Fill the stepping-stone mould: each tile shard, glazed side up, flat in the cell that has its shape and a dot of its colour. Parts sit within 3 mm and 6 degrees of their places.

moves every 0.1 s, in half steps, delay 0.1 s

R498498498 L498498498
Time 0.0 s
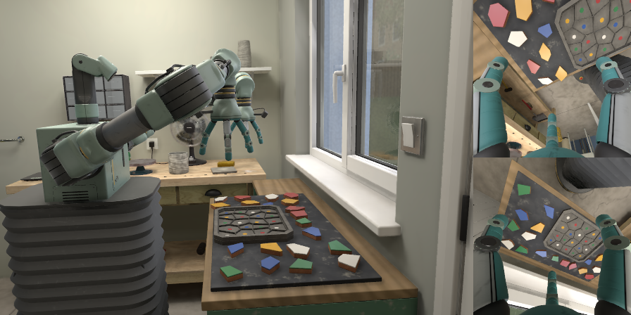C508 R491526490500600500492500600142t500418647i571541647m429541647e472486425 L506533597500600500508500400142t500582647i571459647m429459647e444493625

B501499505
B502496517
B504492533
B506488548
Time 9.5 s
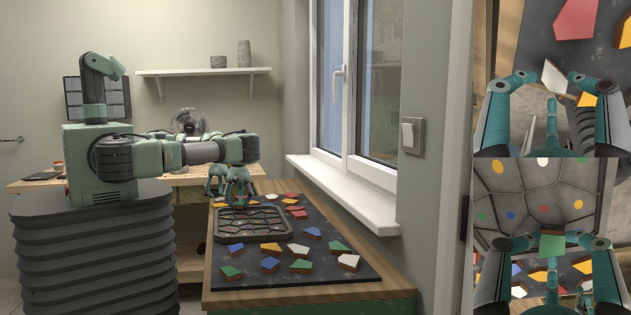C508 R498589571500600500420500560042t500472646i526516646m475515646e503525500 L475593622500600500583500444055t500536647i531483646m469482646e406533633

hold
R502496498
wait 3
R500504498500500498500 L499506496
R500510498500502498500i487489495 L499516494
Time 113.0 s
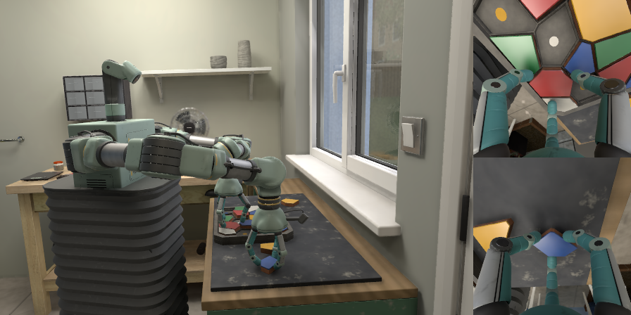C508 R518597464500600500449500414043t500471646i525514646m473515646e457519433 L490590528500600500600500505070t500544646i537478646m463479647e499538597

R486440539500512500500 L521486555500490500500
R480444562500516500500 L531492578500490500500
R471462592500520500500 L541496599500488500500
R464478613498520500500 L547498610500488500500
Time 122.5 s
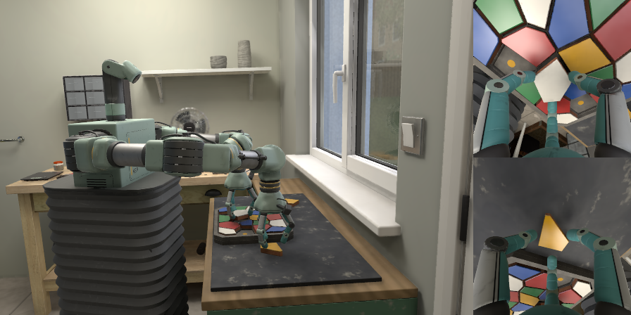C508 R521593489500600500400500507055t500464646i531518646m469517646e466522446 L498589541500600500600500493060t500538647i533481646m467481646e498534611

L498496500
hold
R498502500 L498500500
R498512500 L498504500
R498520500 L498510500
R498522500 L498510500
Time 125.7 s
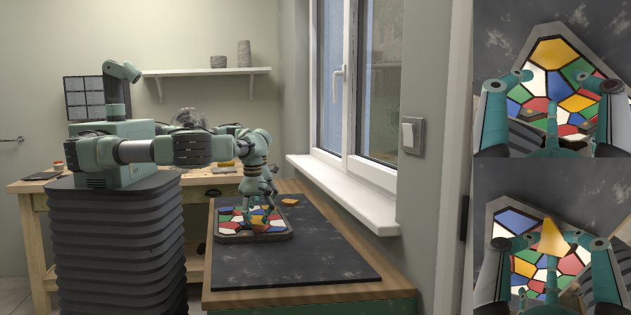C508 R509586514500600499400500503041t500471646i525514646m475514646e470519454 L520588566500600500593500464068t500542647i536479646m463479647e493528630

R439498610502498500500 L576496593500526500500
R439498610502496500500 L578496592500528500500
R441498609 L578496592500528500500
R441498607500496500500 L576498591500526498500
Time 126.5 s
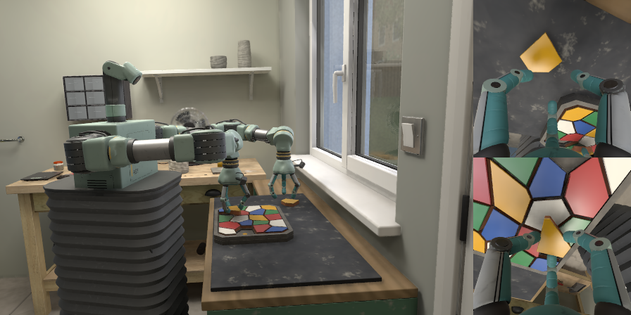C508 R490586551500600499400500500041t500471646i525514646m475514646e477520481 L546589597500600500578500438068t500542647i536479646m463479647e490524639

R473510543502498500500 L531522537500522500500
R484512525 L516518524502516500500
R490508512
L500502502
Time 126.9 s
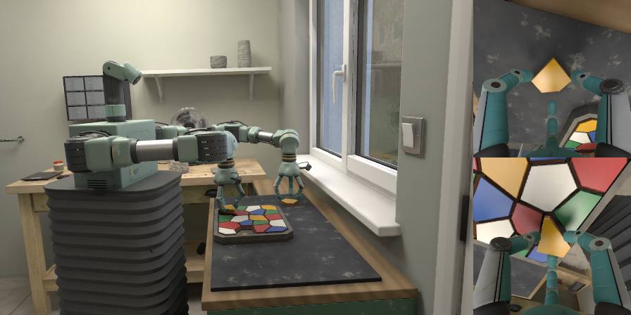C508 R487588558500600500400500499041t500471646i525514646m475514646e478522489 L552593604500600500571500429068t500542647i536479646m463479647e490526638

hold
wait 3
L497496496
R497498494 L495496495
hold
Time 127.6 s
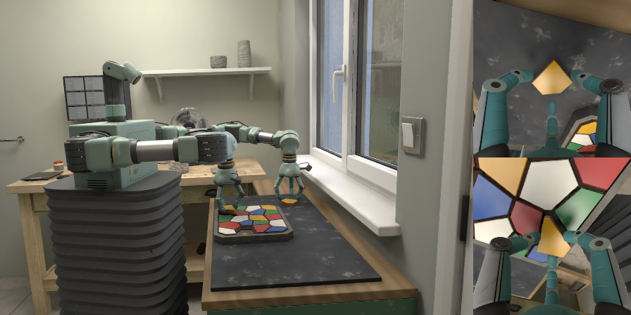C508 R486589559500600500400500499041t500471646i525514646m475514646e478523489 L552593604500600500570500429068t500542647i536479646m463479647e490526638

hold
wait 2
R498502498 L495506497
R498508498 L495516495
R498512498 L495522495
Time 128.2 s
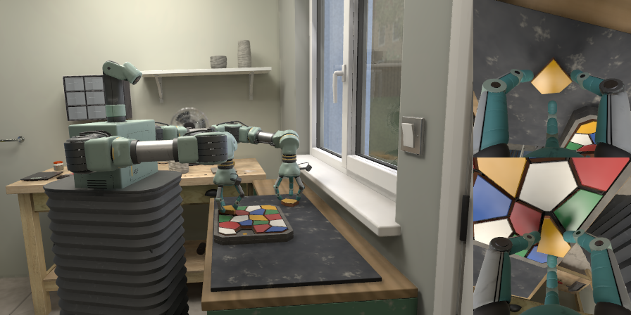C508 R486589558500600500400500499041t500471646i525514646m475514646e478523489 L552593603500600500570500429068t500542647i536479646m463479647e490526638

R498510498 L497520496
L498512498
hold
hold
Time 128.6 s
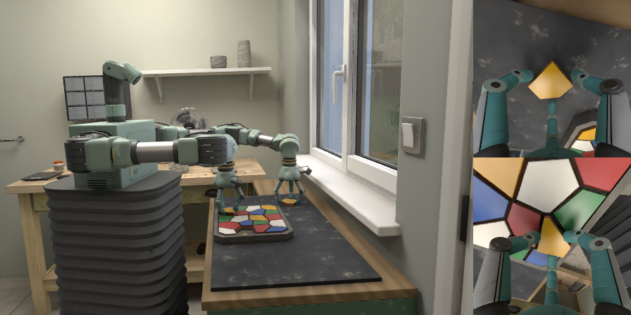C508 R486591558500600500400500499041t500471646i525514646m475514646e478524489 L552597603500600500570500429068t500542647i536479646m463479647e490528637

hold
Rt500507498i490494496m510496497 L496498499t500496500i497502500m504502500
R498496498t500502499i496498499m503499499 Lt500495500i496502500m505502500
Rt500499500i501500500m499500500 L498500498t500495500i496502500
Rt500498500i502501500m498501500 L498498498t500495500i496502500m505502500
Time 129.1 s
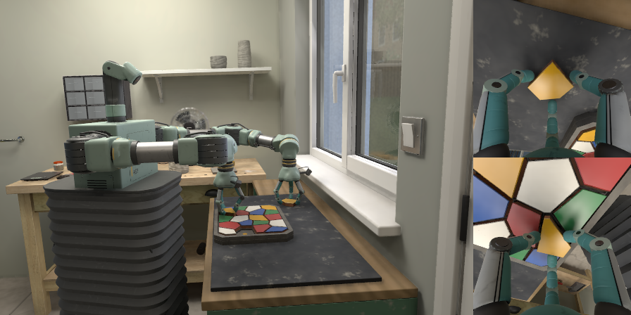C508 R486591558500600500400500499042t500471646i526514646m475514646e478524489 L552598603500600500570500429063t500539647i535480646m466480647e490528637

Rt500498500 Lt500495500i496502500m505503500
Lt500495500i496503500
Ri501501500m498501500 Lt500501500i501500500m501501500
Lt500496499i495503499m505503499
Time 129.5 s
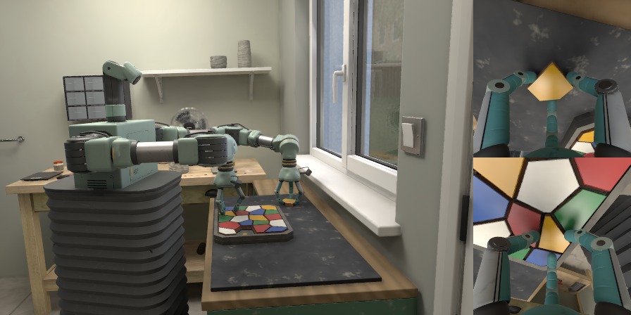C508 R486591558500600500400500499047t500468646i528516646m473515646e478524489 L552598603500600500570500429056t500536647i532481647m470482647e490529637

R498492498t500499500i501501500m498501500 L496492499t500491497i489507497m511506496
R497484496 L496486499t500487496i485509495m515509495
R496472488 L495470495500502500500
R496462476 L492452489500506500500
R494458452 L483442472500512500500t500489497
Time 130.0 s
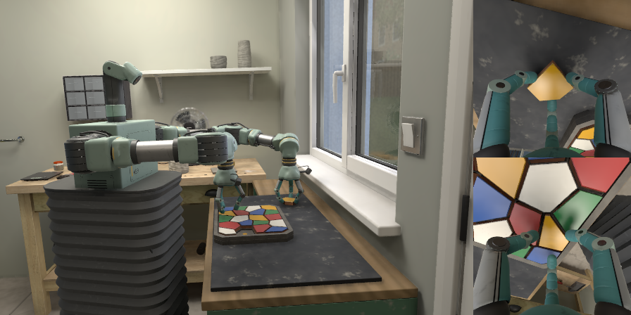C508 R486588558500600500400500499050t500467646i528516646m471516646e478523488 L552596603500600500570500428052t500534646i531482646m471483646e490528637

R494460426 L472438454500520500500
R491468400 L460450428500526500500
R490480382 L448468405500530500500
R491490372 L436486387500530500500
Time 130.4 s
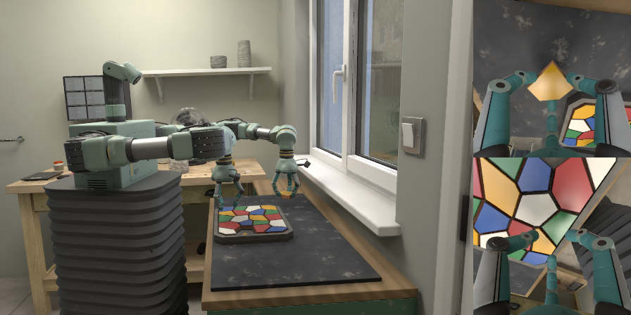C508 R485582545500600500400500499050t500467646i528516646m471516646e477518478 L547587595500600500561500421052t500534646i531482646m471483646e490522637

R490496368 L431494380500530500500
R490498368 L429496376500530500500
R490498370498500500500 L428496374500530500500
R490498370 L428496374500530500500
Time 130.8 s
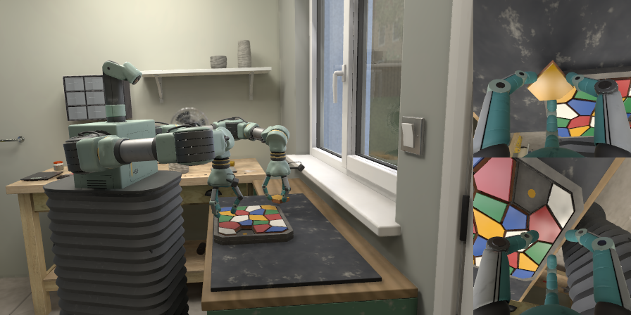C508 R484582523500600501400500499050t500467646i529516646m471516646e471517457 L536586575500600501546500411052t500534646i531482646m471483646e493521632

R490498370 L428496374498530500500e526512425
R490498368e429500390 L430498374498530500500
R490498368e424504397 L430498372498532500500
R490498368e416504400 L428500374500532500500
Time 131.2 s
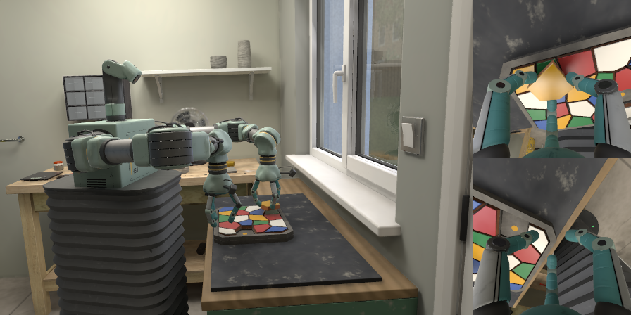C508 R483582501500600500400500498050t500467646i529516646m471516646e460515438 L524586553500600500529500404052t500534646i531482646m471483646e497522620

R490498370 L428496374500530500500
R491496372 L431496378500530500500
R490498378 L434496381500530500500
R491496388 L439498393500530500500
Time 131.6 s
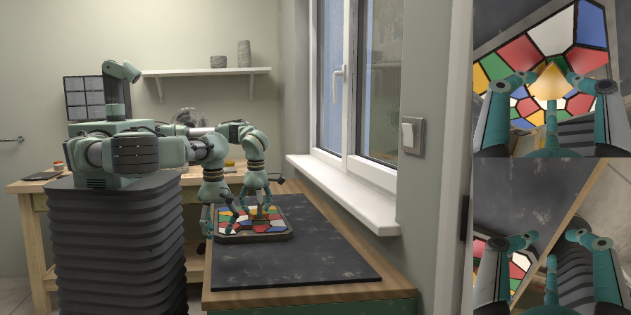C508 R481582479500600500400500498050t500467646i529516646m471516646e445516422 L512586532500600500512500401052t500534646i531482646m471483646e499523604

R492498404 L446500406498530500500i486507496
R495496424 L458504428498528500500
R495496448 L469512450498524500500
R497496470 L481514473500518500500
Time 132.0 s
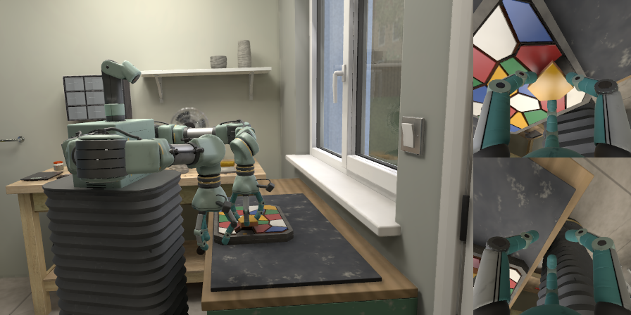C508 R480582463500600500400500499050t500467646i529516646m471516646e432515413 L503587516500600500494500400052t500534646i531482646m471483647e499522588

hold
hold
hold
hold
hold
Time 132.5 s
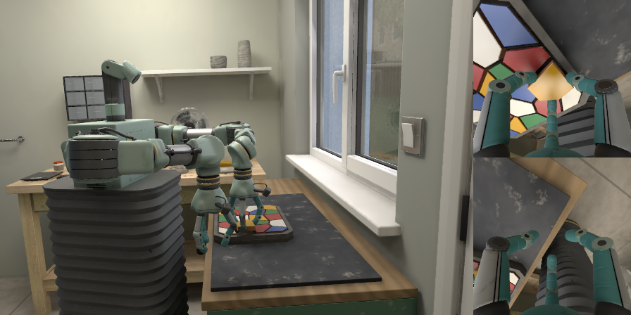C508 R480582460500600500400500499050t500467646i529516646m471516646e430515411 L502589514500600500488500401052t500534646i531482646m471483647e498523584

hold
R499496504 L497496505
R499496506
hold
L499498504
hold
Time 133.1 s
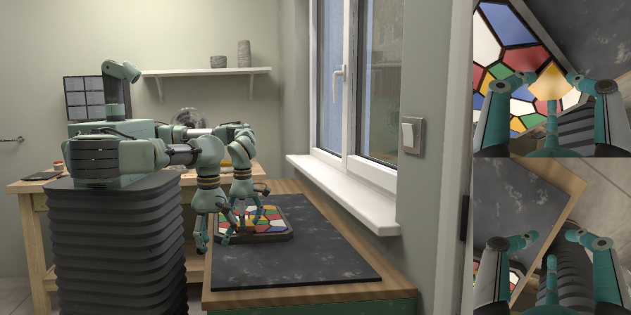C508 R480582460500600500400500499050t500467646i529516646m471516646e430515411 L502589514500600500488500401052t500534646i531482646m471483647e499523584

hold
L498502502
L498508502
L498510502
L498510502
